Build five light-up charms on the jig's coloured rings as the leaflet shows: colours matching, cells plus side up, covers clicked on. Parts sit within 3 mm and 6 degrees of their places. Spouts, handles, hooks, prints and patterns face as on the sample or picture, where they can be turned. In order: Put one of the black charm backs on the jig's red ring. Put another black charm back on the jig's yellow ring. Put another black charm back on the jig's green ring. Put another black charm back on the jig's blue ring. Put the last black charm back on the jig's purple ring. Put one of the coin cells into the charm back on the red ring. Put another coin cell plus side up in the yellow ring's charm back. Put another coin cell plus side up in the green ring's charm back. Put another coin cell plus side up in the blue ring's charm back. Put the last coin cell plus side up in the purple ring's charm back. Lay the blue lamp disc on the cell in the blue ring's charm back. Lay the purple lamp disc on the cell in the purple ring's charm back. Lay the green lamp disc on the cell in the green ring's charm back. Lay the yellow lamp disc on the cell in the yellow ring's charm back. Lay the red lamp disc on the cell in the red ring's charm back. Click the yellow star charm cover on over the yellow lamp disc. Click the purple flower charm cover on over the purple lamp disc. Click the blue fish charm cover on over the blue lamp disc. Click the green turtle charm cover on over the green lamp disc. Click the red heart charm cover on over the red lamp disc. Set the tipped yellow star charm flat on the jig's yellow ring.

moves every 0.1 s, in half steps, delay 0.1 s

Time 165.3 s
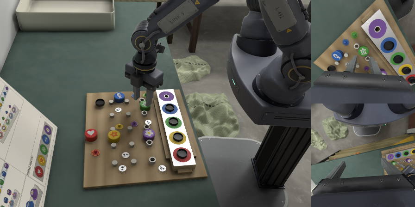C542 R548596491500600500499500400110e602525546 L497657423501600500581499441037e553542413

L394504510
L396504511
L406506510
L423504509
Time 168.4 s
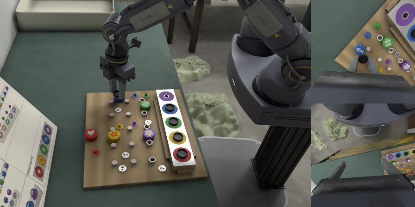C542 R548596491500600500499500400110e602525546 L482656429499600500573500431029e545551417

L601500517501520498500
L604498516501522498500
L604496516499522497500
L593496515498518499500
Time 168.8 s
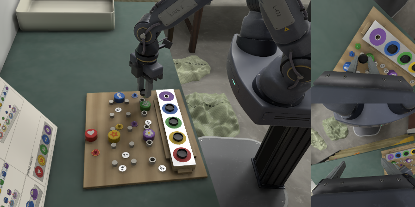C542 R548596491500600500499500400110e602525546 L504656433499600500561501421029e555540416

L576496512500514500500
L547496507500510500500
L523496504
hold
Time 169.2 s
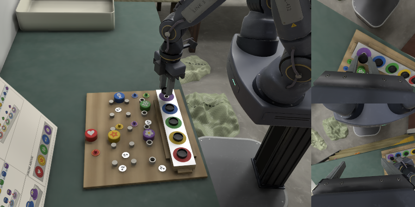C542 R548596491500600500499500400110e602525546 L519656435499600500552500415029e563534416

hold
hold
L501510498
L499522497
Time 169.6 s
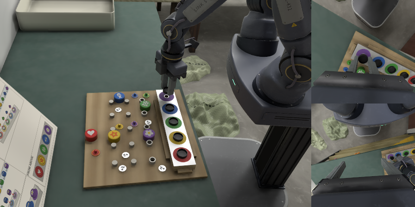C542 R548596491500600500499500400110e602525546 L520656436499600500552500415029e563534416

L501526498
L501522498
L503514499
hold
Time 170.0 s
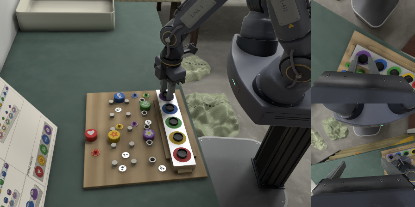C542 R548596491500600500499500400110e602525546 L520661435500600500552500415029e560536417

hold
L503498499
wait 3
L500498500500500500510
L500498500500500500508
L502500501
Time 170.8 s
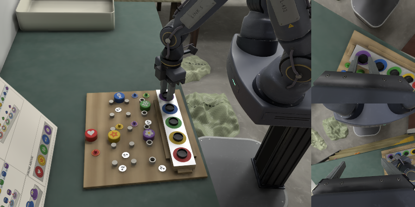C542 R548596491500600500499500400110e602525546 L520661435500600500552500415029e559537417

hold
L502492501
L502474501
L495466497500502500500
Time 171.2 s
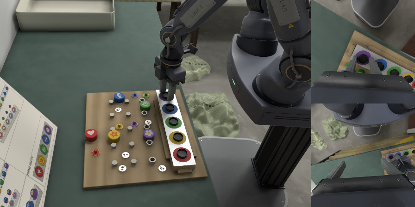C542 R548596491500600500499500400110e602525546 L520660435500600500552500415037e560536417

L476478490500506500500
L451496481500510500492
L430506473500516500500
L417508468500518500500
